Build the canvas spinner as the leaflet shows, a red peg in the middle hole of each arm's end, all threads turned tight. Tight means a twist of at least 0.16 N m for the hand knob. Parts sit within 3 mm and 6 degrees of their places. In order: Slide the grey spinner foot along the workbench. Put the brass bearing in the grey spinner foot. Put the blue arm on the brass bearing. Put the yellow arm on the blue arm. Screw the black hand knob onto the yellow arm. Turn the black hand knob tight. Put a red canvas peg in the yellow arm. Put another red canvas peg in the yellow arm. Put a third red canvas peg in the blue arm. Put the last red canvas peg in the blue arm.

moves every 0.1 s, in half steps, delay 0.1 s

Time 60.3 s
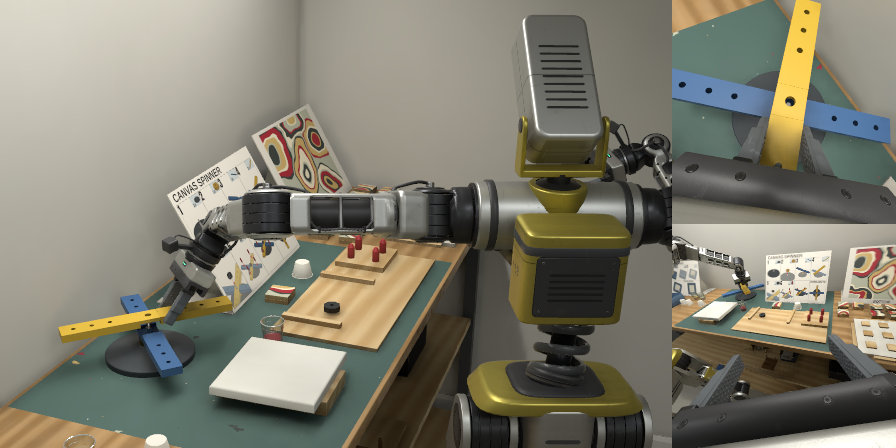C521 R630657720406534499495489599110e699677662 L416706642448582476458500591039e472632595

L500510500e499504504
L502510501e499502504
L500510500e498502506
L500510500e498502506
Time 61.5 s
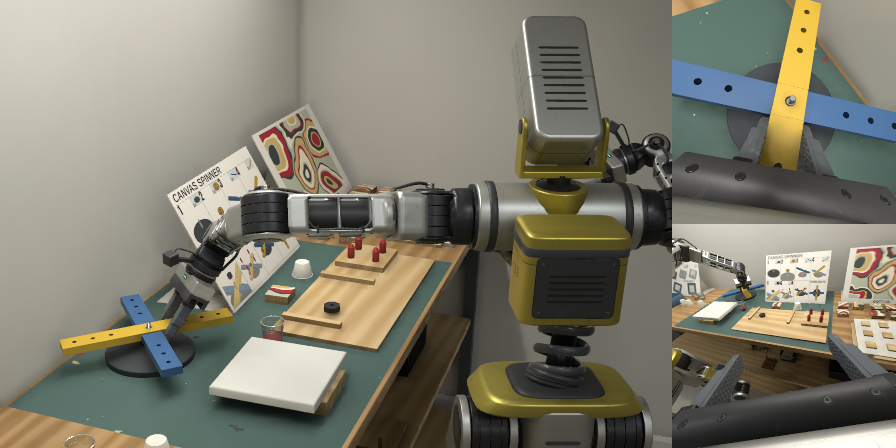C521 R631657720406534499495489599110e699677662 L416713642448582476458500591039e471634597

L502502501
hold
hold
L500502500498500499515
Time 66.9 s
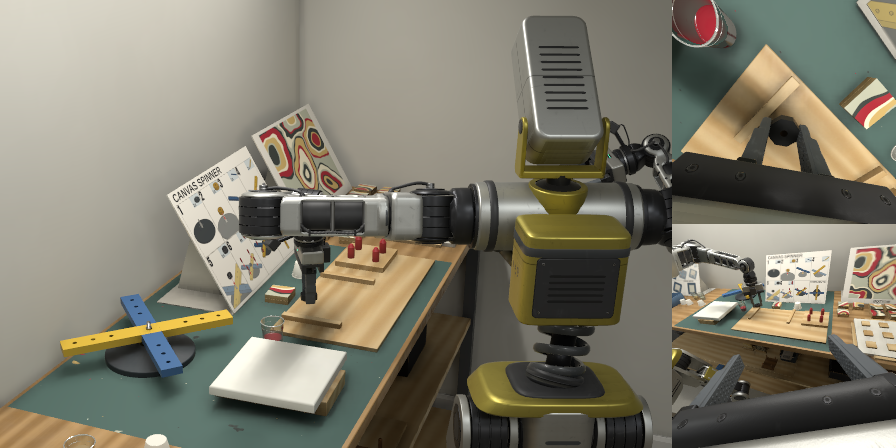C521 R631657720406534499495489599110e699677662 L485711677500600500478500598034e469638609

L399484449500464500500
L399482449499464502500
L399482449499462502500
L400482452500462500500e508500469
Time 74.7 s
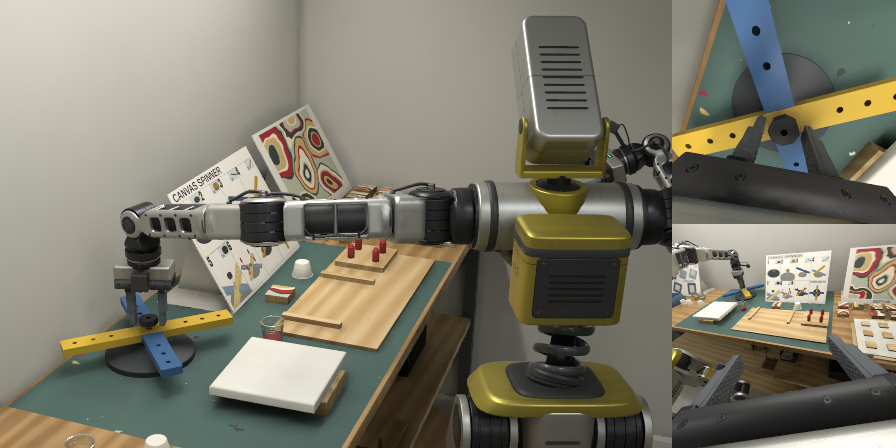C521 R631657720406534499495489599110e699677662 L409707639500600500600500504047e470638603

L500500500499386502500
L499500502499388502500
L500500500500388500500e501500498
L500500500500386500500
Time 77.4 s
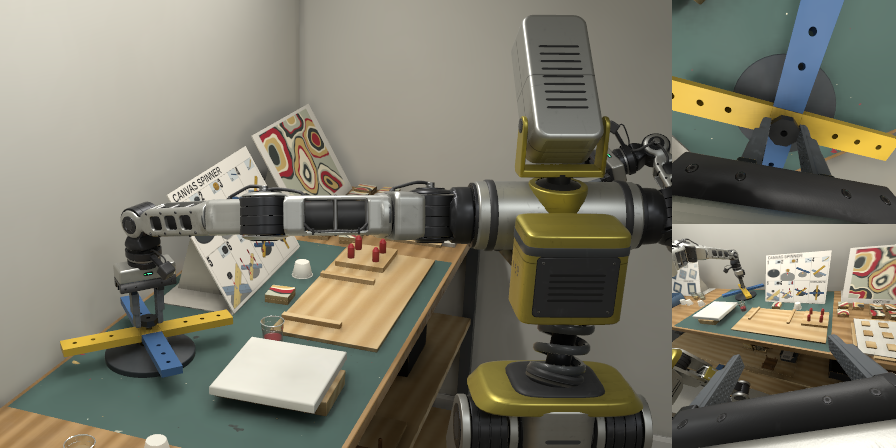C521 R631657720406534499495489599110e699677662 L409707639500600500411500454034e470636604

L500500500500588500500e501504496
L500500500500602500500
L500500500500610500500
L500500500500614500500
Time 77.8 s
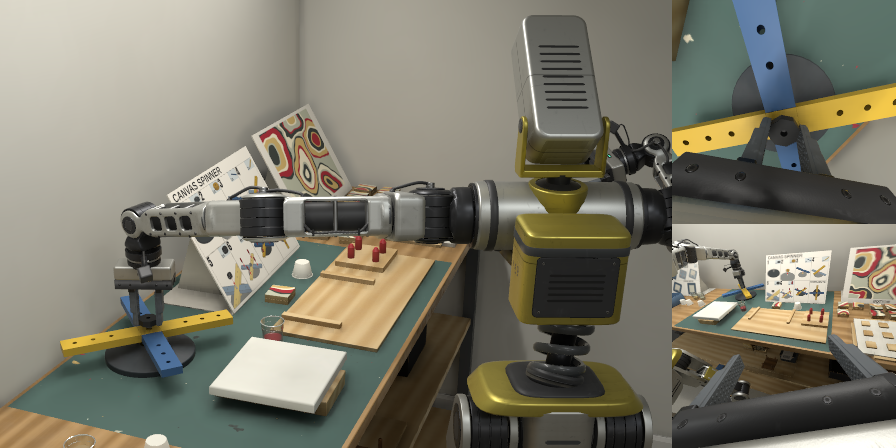C521 R630657720406534499495489599110e699677662 L409707639500600500401500511034e470637604

L500500500500614500500e498506499
L500500500500614500500
L500500500500614500500
L500500500500614500500
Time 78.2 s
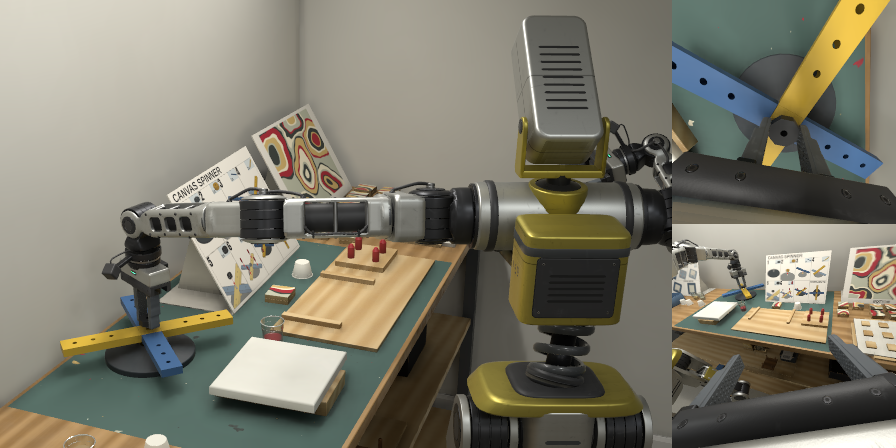C521 R631657720406534499495489599110e699677662 L409707639500600500441500581034e470637604

L500500500500614500500
L500500500500614500500e499506497
L500500500500614500500
L500500500500612500500
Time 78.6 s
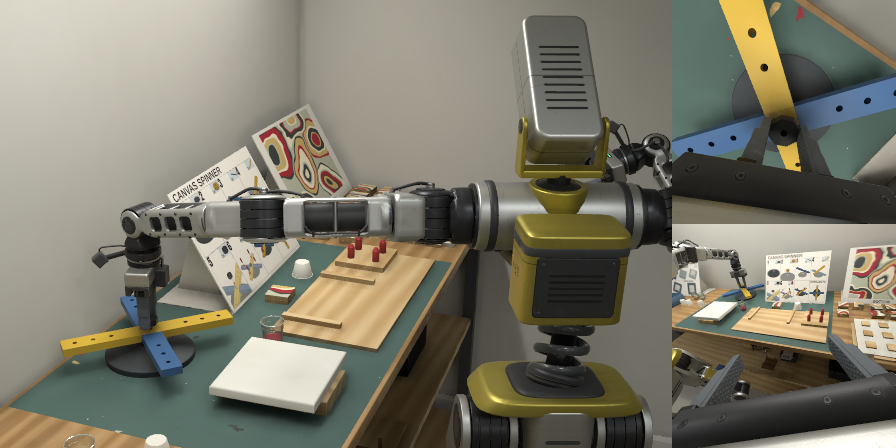C521 R631657720406534499495489599110e699677662 L409707639500600500520500598034e470638604

L501500498500612500500
L501500498500614500500
L501500498500614500500e500506494
L501500498500614500500
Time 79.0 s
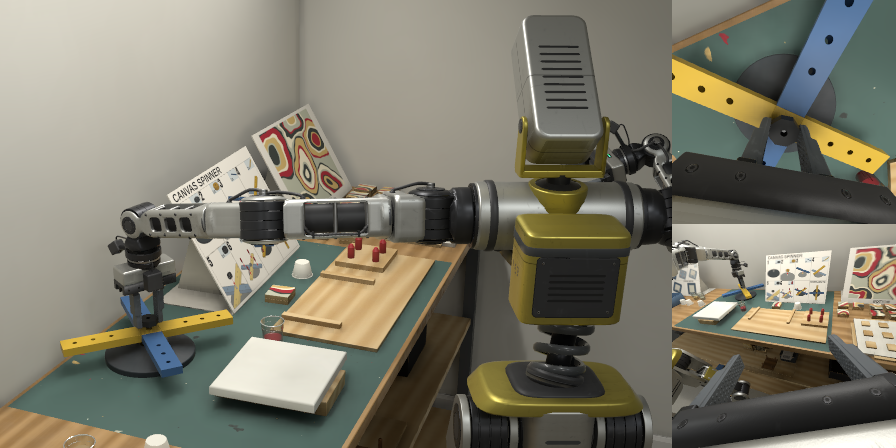C521 R630657720406534499495489599110e699677662 L409707639500600500586500552034e470638603

L500500500500614500500
L500500500500614500500
L500500500500614500500
L501500498500614500500
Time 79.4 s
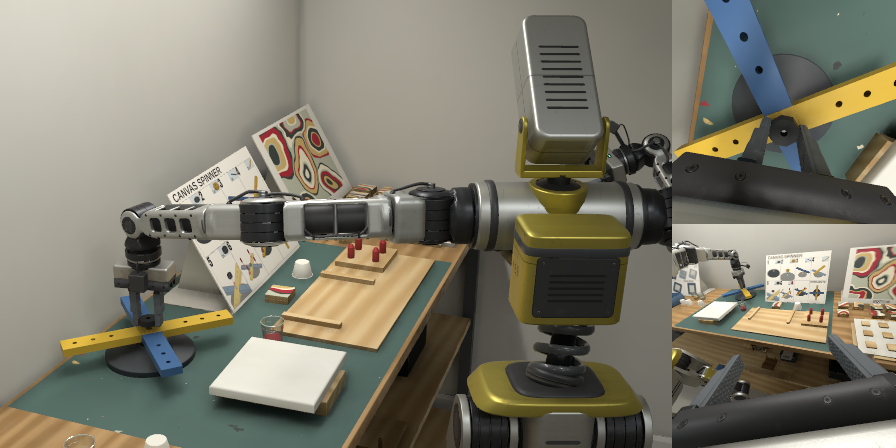C521 R631657720406534499495489599110e699677662 L409707639500600500596500472034e470638603

L501500498500612500500e499504496
L501500498500612500500
L500500500500614500500
L500500500500612500500
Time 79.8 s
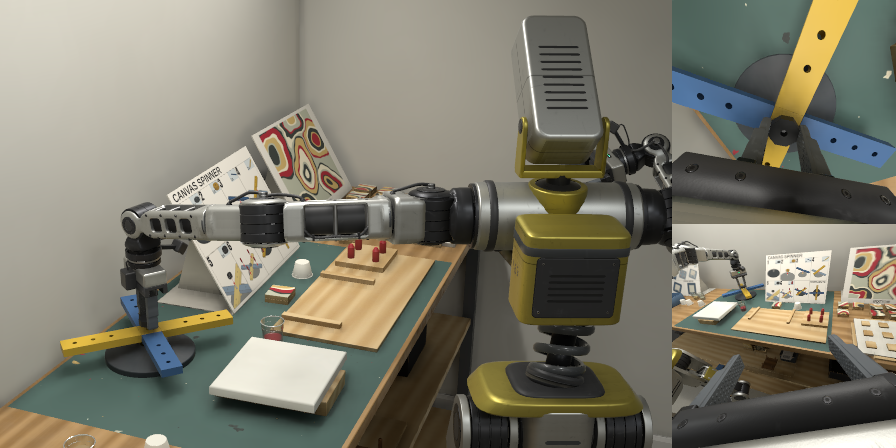C521 R630657720406534499495489599110e699677662 L409707639500600500544500410034e470639603

L500500500500596500500e499506497
L500500500500576500500
L500500500500544500500
hold
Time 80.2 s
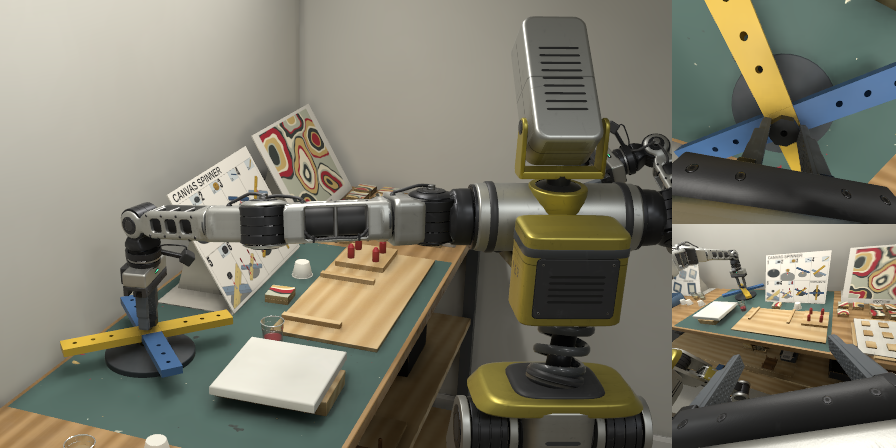C521 R630657720406534499495489599110e699678662 L409707639500600500476500403034e470639603

L500500500500502500500
hold
L500500500500500500513
hold
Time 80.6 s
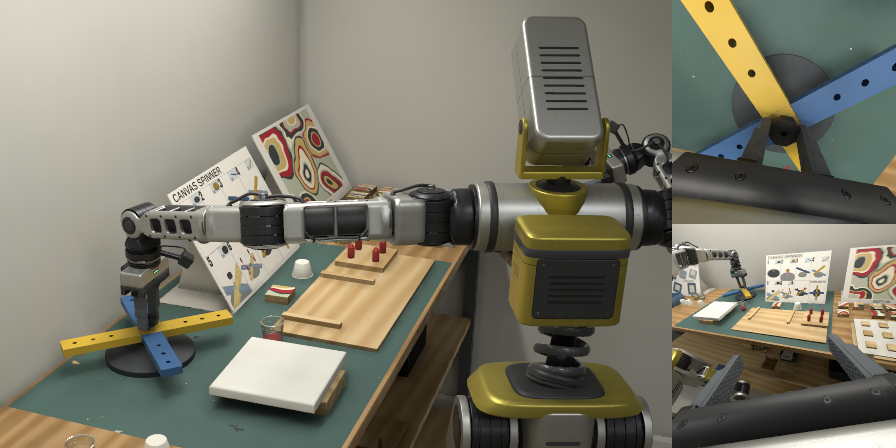C521 R631657720406534499495489599110e699677662 L409707639500600500469500405034e470639603

hold
hold
L500500500500496500500
L500500500500472500500
L500500500500442500500
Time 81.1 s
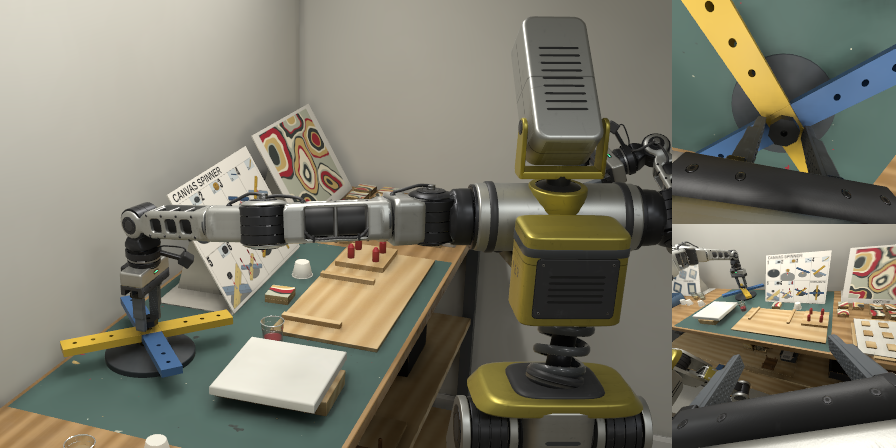C521 R631657720406534499495489599110e699678662 L409707639500600500470500405047e470639603

L500500500500414500500
L500500500500396500500
L500500500500388500500e499502497
L500500500500388500500
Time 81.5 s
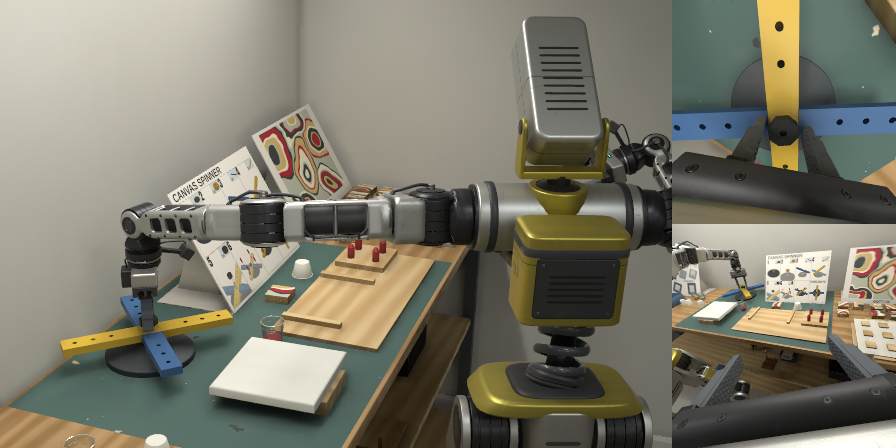C521 R631657720406534499495489599110e699678662 L409707639500600500527500404047e470638603

L500500500500388500500
L500500500500386500500
L499500502500386500500
L500500500500386500500e499502496
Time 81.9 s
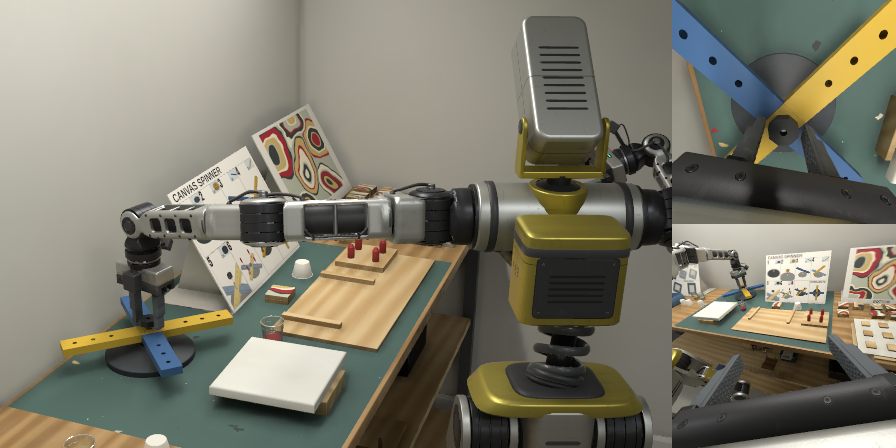C521 R631657720406534499495489599110e699677662 L409707639500600500589499454047e470638603

L500500500499388502500
L500500500499388502500
L500500500500386500500
L499500502502386501500
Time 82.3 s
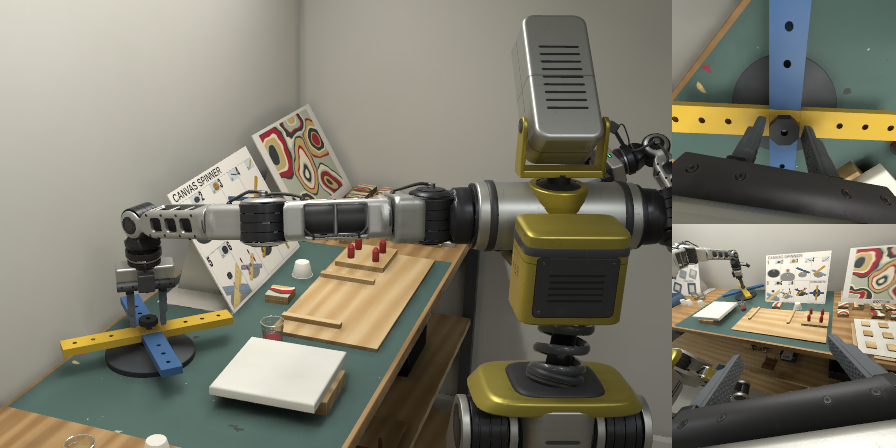C521 R631657720406534499495489599110e699677662 L409707639500600499594500534047e470638603

L500500500500386500500
L501500498500386500500e499502497
L500500500500388500500
L500500500500388500500
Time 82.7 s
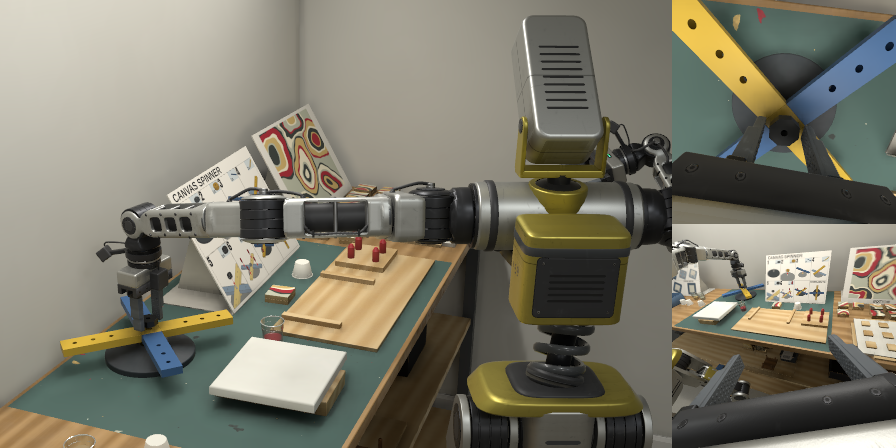C521 R631657720406534499495489599110e699677662 L409707639500600500537500593047e470637603

L500500500500386500500
L500500500500386500500
L500500500500386500500e498504499
L500500500500386500500
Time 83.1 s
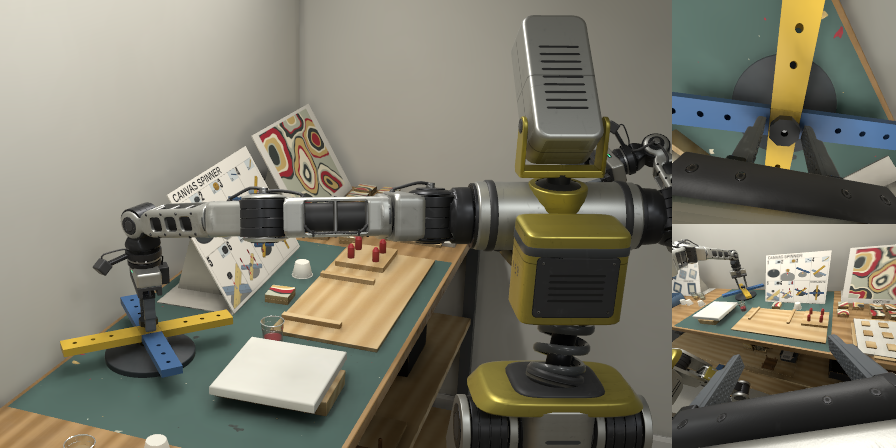C521 R631657720406534499495489599110e699677662 L409707639500600500457500590047e470637604

L500500500500388500500
L500500500500388500500
L500500500500386500500
L500500500500388500500
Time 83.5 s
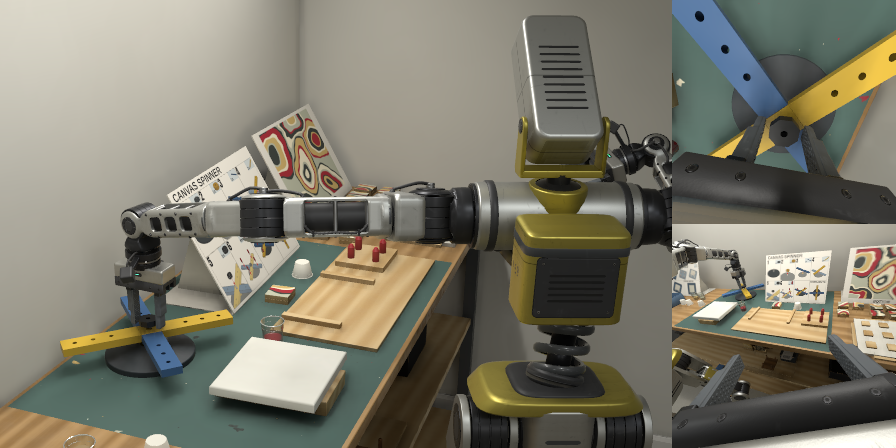C521 R631657720406534499495489599110e699677662 L409707639500600500404500529047e470637604

L500500500500404500500e501502498
L501500503500426500500
L500500500500458500500
L500500500500484500500
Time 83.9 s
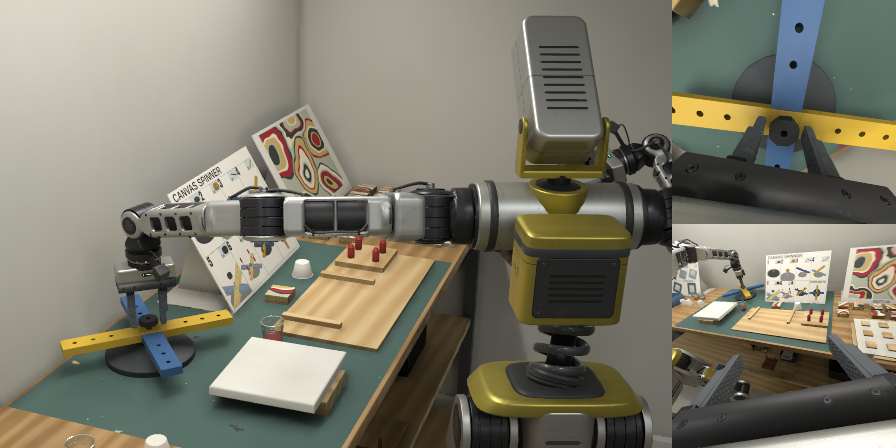C521 R631657720406534499495489599110e699677662 L409707639500600500408500461047e470637604

hold
L500500500500500500460
L500500500500500500460
L500500500500500500460
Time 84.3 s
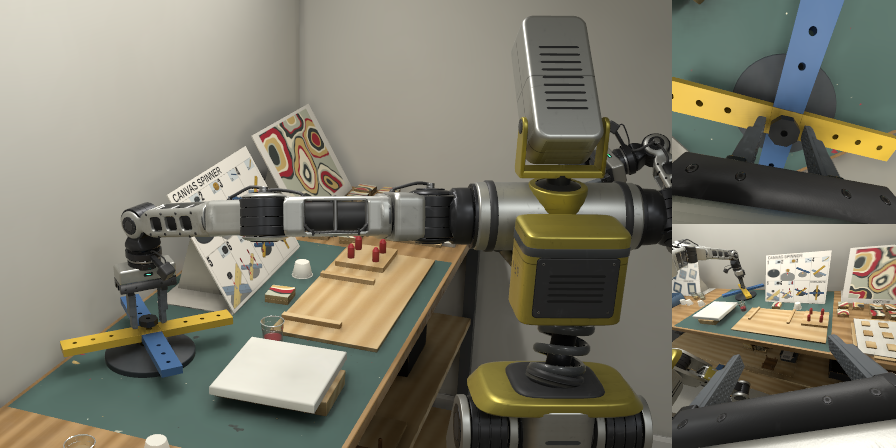C521 R631657720406534499495489599110e699677662 L409707639500600500411500454045e470636604

L500500500500500500490
L500500500500500500490
L500500500500500500490
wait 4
L500500500500530500500
L500500500500562500500
L500500500500588500500
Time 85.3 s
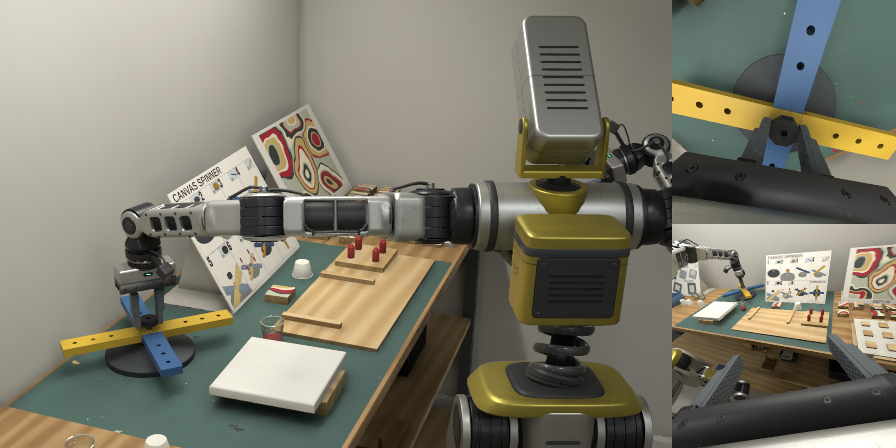C521 R631657720406534499495489599110e699677662 L409707639500600500408500461034e470636604

L500500500500602500500
L500500500500610500500e499506497
L500500500500614500500
L500500500500614500500
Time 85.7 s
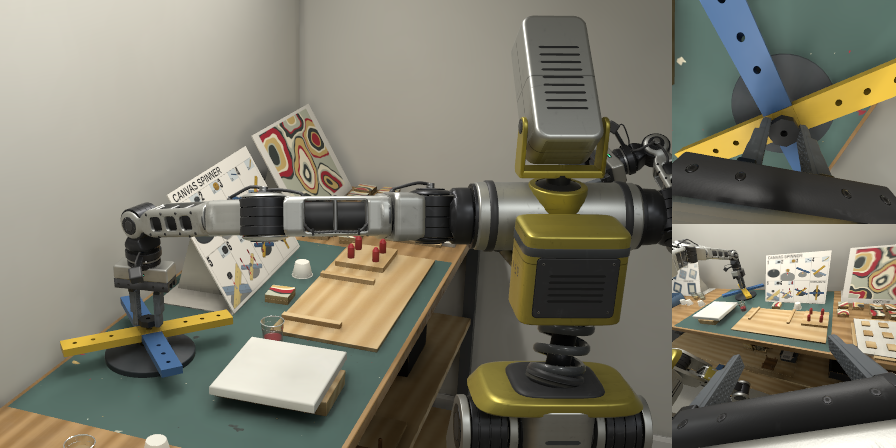C521 R631657720406534499495489599110e699677662 L409707639500600500405500531034e470637604

L500500500500614500500
L500500500500614500500
L500500500500614500500e499506497
L500500500500612500500
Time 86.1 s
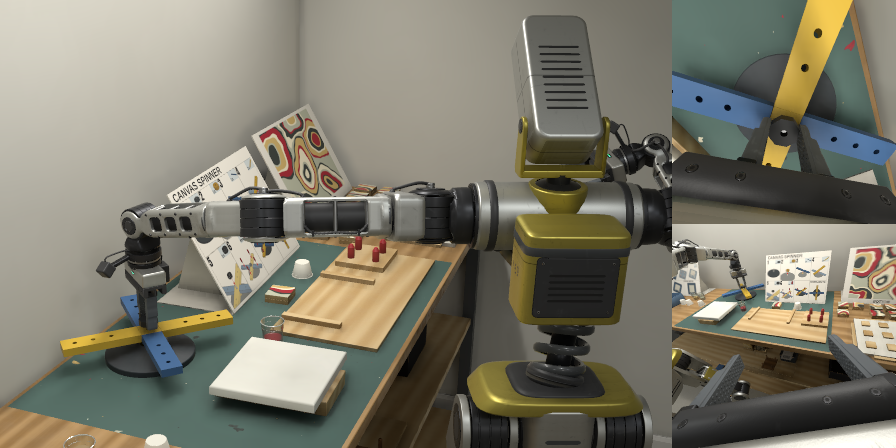C521 R631657720406534499495489599110e699677662 L409707639500600500459500591034e470637604

L500500500500612500500
L500500500500614500500
L500500500500614500500
L500500500500614500500e501504496
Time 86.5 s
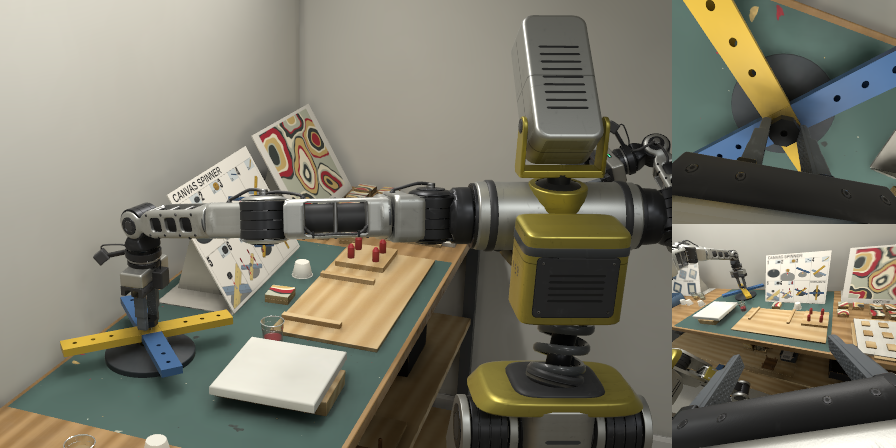C521 R631657720406534499495489599110e699677662 L409707639500600500539500592034e470638604

L500500500500614500500
L500500500500614500500
L500500500500614500500
L500500500500614500500
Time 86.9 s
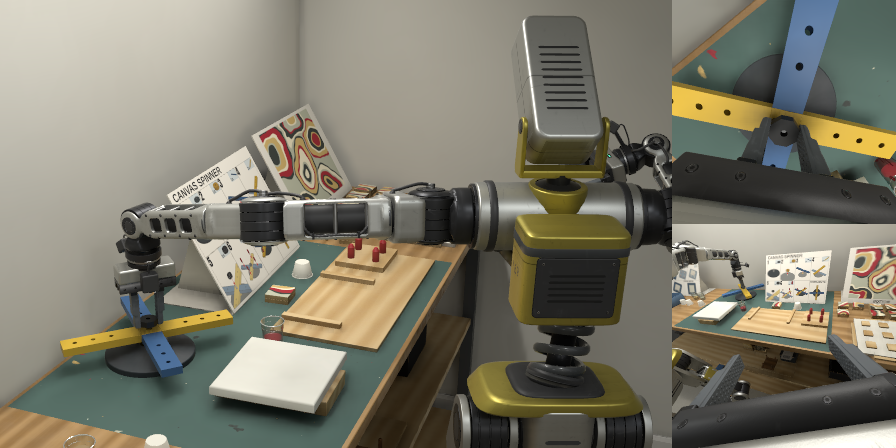C521 R631657720406534499495489599110e699677662 L409707639500600500594500533034e470638603

L500500500500614500500e499506496
L500500500500612500500
L500500500500612500500
L500500500500614500500
